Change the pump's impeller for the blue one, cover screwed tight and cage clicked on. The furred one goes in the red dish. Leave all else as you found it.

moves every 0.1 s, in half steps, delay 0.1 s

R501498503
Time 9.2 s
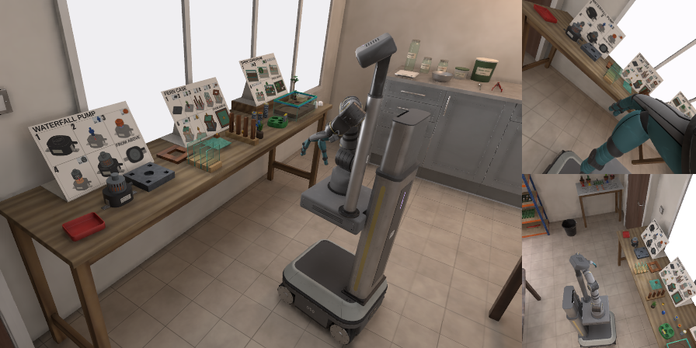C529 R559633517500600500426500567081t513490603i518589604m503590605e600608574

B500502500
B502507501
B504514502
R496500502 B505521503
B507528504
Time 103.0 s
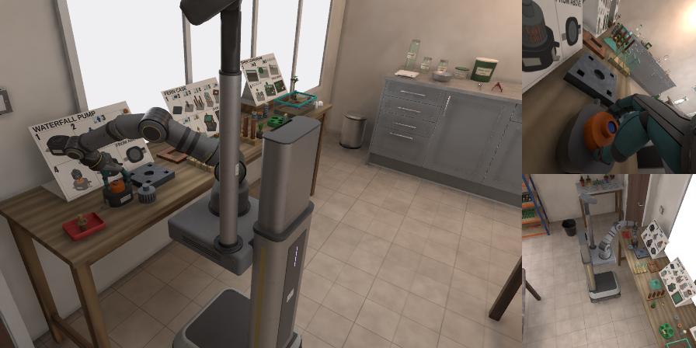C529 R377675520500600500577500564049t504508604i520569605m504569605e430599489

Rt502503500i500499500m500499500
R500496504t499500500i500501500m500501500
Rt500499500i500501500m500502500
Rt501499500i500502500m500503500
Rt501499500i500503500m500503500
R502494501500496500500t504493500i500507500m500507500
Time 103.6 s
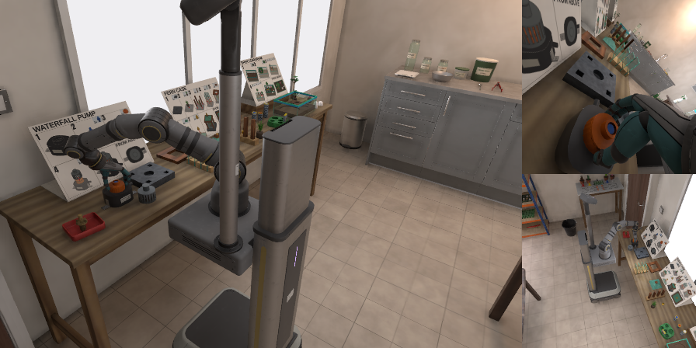C529 R377674521500600500578500563053t503505603i520570605m504572605e430599489

R502480501500484500500t508490501i499508500m500509500
R502462501500472500500t508493501i498506500m500505500
R506444502500464500500t506499501i498503500m500502500
R517440504500462500500
R542452508500460500500
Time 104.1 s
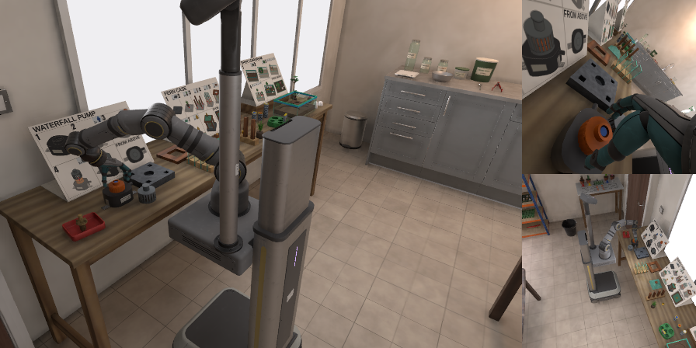C529 R377669521500600500569500573070t511497604i518579605m504580605e434594488

R571470512500462500500
R595488515500462500500
R602502515500462500500
R593518514498462499500
R575530512499462497500
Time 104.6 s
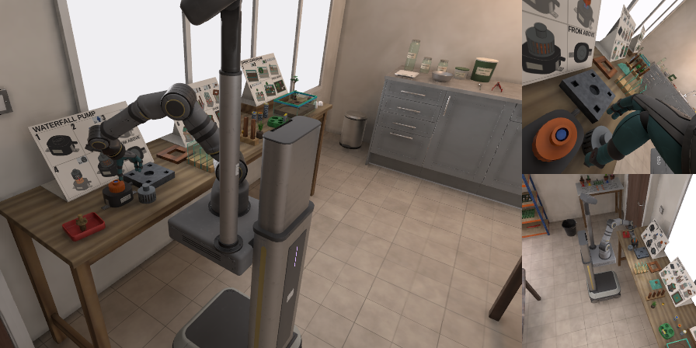C529 R392662523499600500544500590069t512498605i518580605m504580605e451577488

R548542507501462498500
R526540504500466500500
R511526502
R503510502
hold
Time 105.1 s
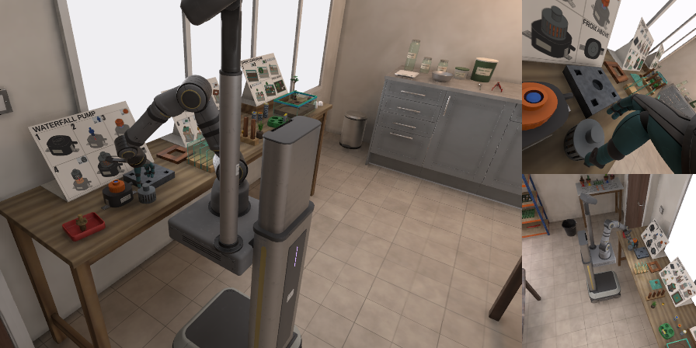C529 R403670524500600500518500598069t512498605i518580605m504580605e460572489

R499500502500500500500
hold
R501506503t501504500i500496500m500495500
R501518503501500498500t501510500i500490500m500490500
R500530504t500511500i500489500m500488500
R498532503t500511500i500489500m500488500
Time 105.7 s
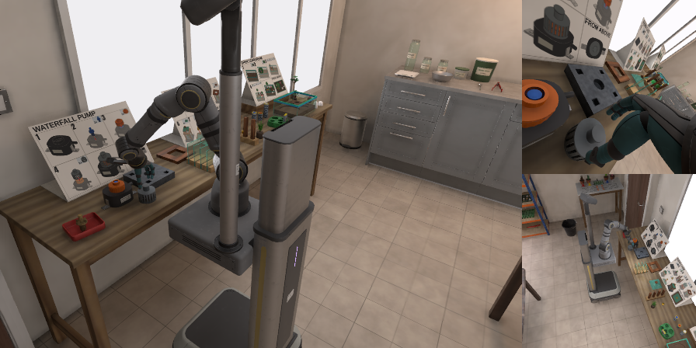C529 R403671524500600500518500598061t513502605i518575605m504575605e459573489

R499528502t500511500i500488500m500488500
R501518503t500510500i500488500m500488500
Rt500510500i500487500m500488500
R501502503t500510500i500494500m500495500
Rt500510500i500494500m500495500
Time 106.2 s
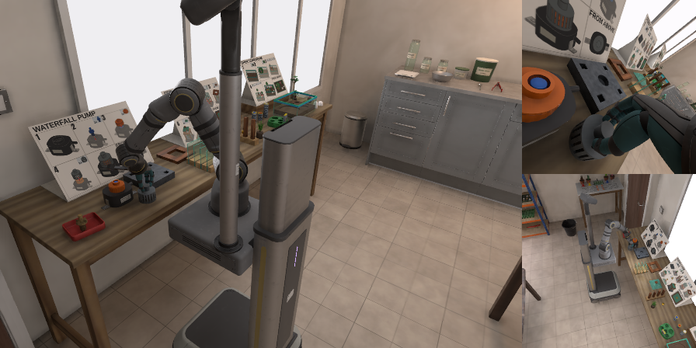C529 R403677524500600500518500598026t513518605i518557606m504556605e455575488

Rt500504499i500496499m500498499
Rt501510497i499490497m500494498
Rt502518493i499485494m500492496
Rt502520493
Ri499486495m500492497
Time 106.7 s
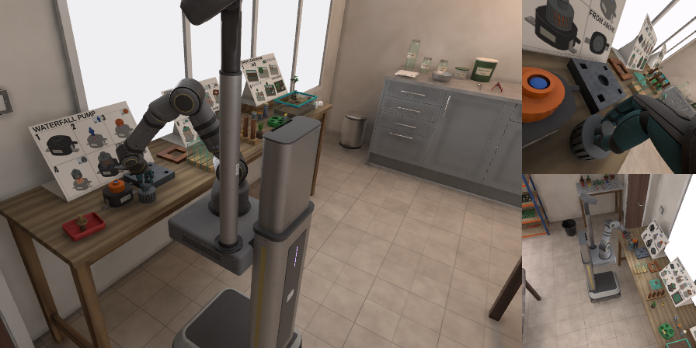C529 R403677524500600500518500598017t513522605i518552605m503553605e455575488

R499494502500494500500t501515496i499490497m500494499
R500480500500482500500
R497456501500470500500
R491422499498464499500
R476402497498462499500t501517495i500488496m501493497
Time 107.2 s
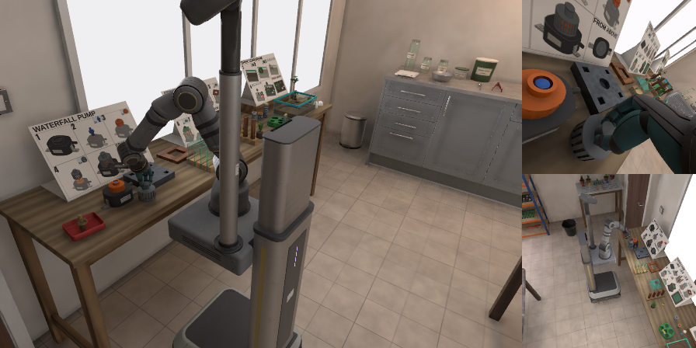C529 R403674524500600501509499600017t513522604i517551605m503552606e459573489

R457402494500462500500t501519494i500487496m501492497
R433424490500462500500t501521493i499487495
R409454487500462500500t501516495i499490496m501494497
R395478486500462500500t501513496i499492497
R400492486500462500500t501514496
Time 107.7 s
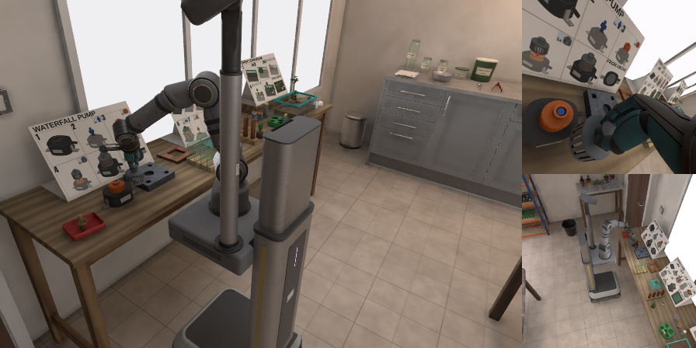C529 R392656523501600500479500598016t512522604i518551605m503552606e467570491

R422498488499466502500t502517495i499490497
R456500495499478502500t502521493i499488495m500492497
Rt503522493i499487495
Rt502517495i499490496m500493497
Rt502516496i498492497m500494498
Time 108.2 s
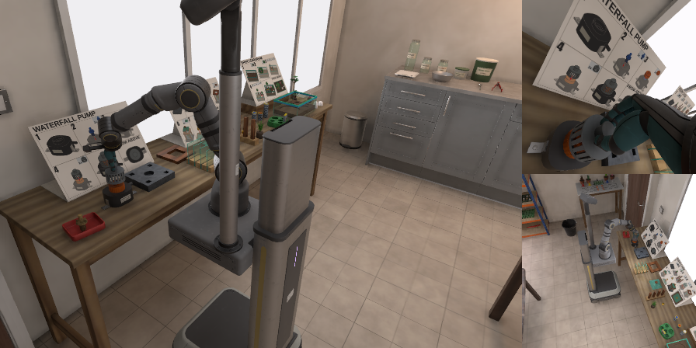C529 R376655520501600500459500591016t512522604i519550605m503552605e459573490

hold
R502506501502500501500m501494498
R500520500504500500500
R499532502
R497536501503500499500t501515496
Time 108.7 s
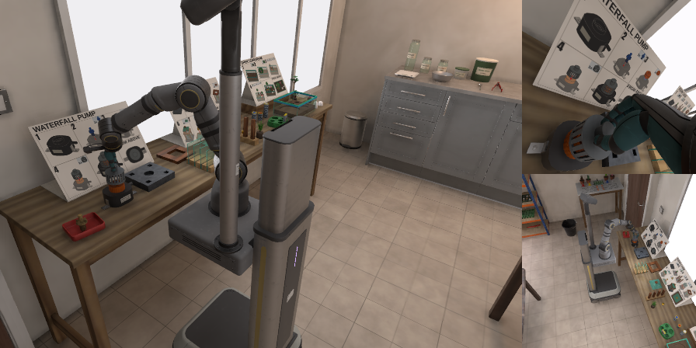C529 R376657520500600502459499591017t513522605i517551605m503552606e458573489

R499532502
R500528500
R502526501
R501522503
R501520503
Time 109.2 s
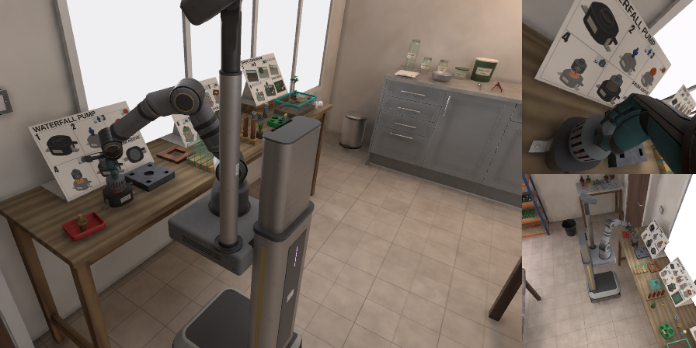C529 R376663520501600502459498591017t513522605i517551605m504552606e455575489

R501518503
R501522503t502518494i500489496m500493497
R501524503t502521493i500488496m500492497
R501526503t502522493i499486495
hold
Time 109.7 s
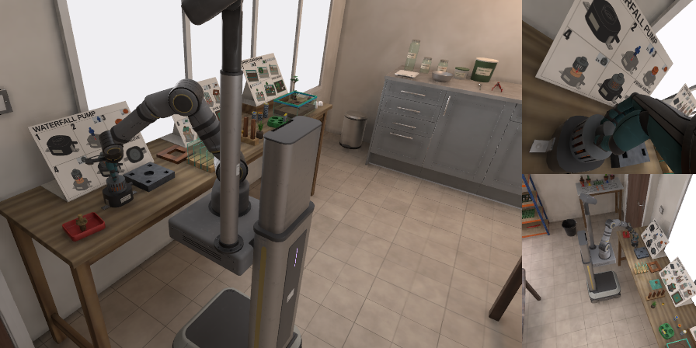C529 R376665520500600503459498591016t513522604i518550605m503552605e454576488

hold
R503514502
R503506502
R503498502
R503492502
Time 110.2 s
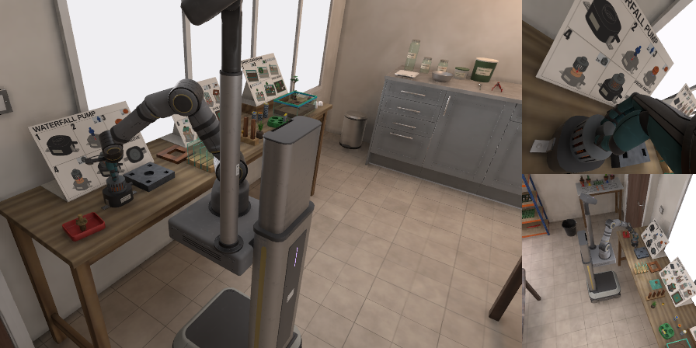C529 R376665520500600502459498591016t512522604i517550605m503552605e454575488

hold
R502494504
Rt502519494i500487495
hold
Rt501517495i499488496m501493497
Rt501513497i499491497m501495498
R501494503t500505499i499497499m500498499
Rt500500499i500501500m499501500
R502494501t500499500i500502500m499502500
Rt500499500i500502500m500502500
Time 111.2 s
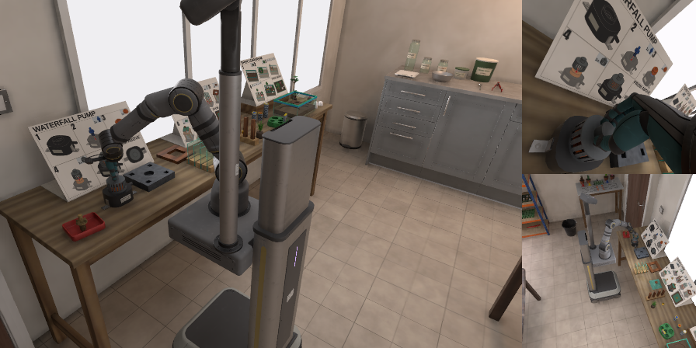C529 R376664520501600503459498591020t513520605i518552606m503553606e455575488

R502496501497500501500t500499500i500502500m500503500
R501496503494500501500t500496500i500507500m500507500
R501486503t500491500i500512500m500511500
R502470501t500487500i500516500m501515500
R504442500t500484500i500518500m501516500
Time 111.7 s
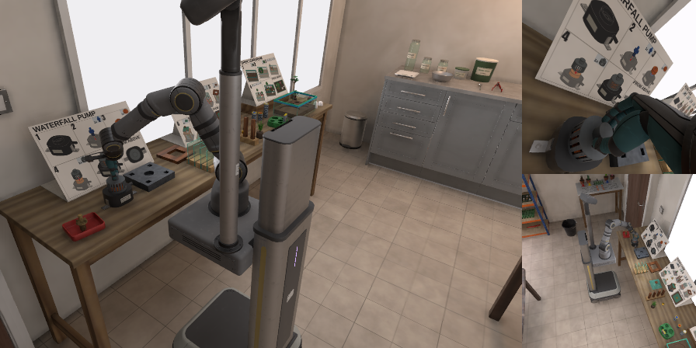C529 R376663520500600500459500591031t513516605i518559606m503560606e456575489

R508422498t500485499i500516499m501516499
R520418498t500491499
R533430493t500496500
R554454489
R569474485
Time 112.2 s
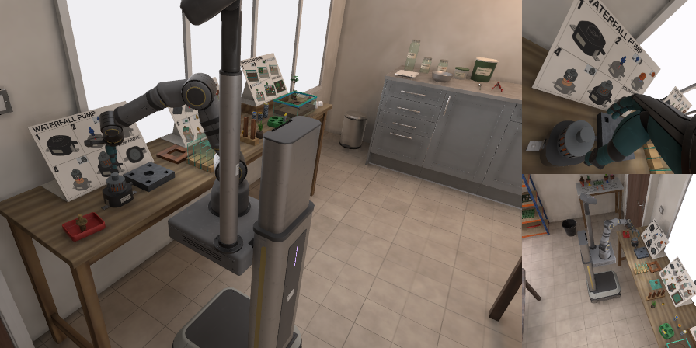C529 R379648520500600500459500591069t513498604i518580605m504580605e465571491

R571490486
R561496486
R538500493
R518500497
hold
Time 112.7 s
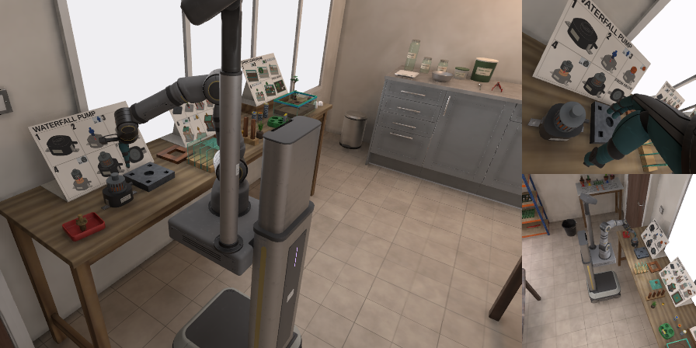C529 R393645516499600500459499591070t513498605i518580605m504581605e479567493

hold
hold
hold
hold
hold
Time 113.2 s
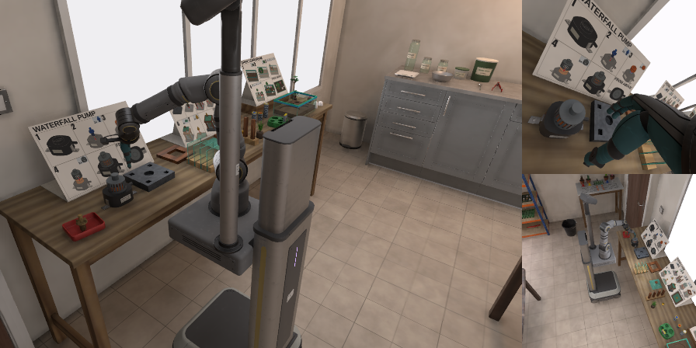C529 R393645516500600500459500591070t513498605i518580605m504581605e479567493

hold
hold
hold
hold
hold
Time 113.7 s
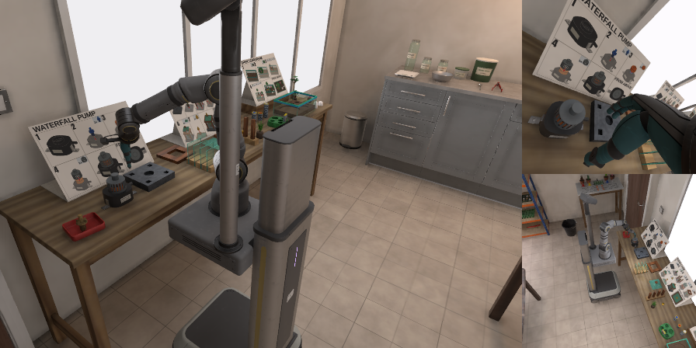C529 R393645516500600500459500591070t513498605i518580605m504581605e479567493

done
